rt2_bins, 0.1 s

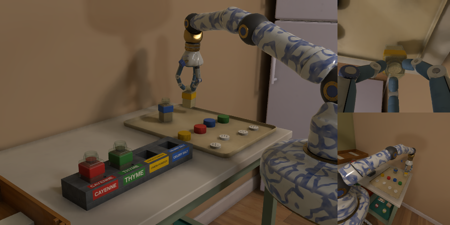R 698 -189 115, 9 -4 -100, 96 -25 9, 29, tips 0 -22 146, 22 12 146, -19 10 146. Base. Camera -204 930 444, 64 -71 -29, -74 -67 0

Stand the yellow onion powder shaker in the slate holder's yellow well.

0 121 138 134 128 129 134 229 128 128 128 128 128 128 128 128 128 128 128 128
